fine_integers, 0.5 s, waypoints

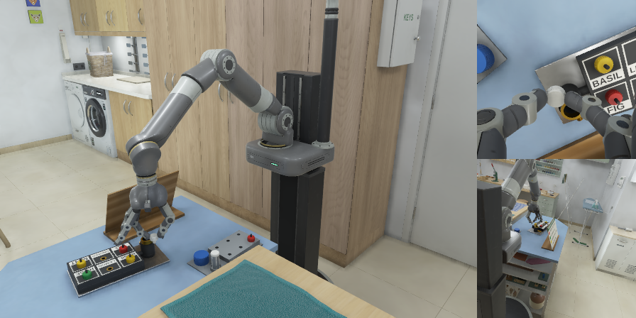R 689 41 115, -1 0 -100, 82 -57 -1, 20, tips 0 -24 176, 30 105 172, 0 20 178, -30 98 175. Base. Camera 1181 979 737, -64 -69 -34, -73 68 -1
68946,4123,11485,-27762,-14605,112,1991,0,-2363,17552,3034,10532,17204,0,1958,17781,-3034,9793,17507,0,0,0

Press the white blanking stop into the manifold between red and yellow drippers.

79101,-2420,11376,-28507,-13348,-29,524,0,-1476,17229,3034,10802,17021,0,618,17342,-3034,9493,17607,6,0,0
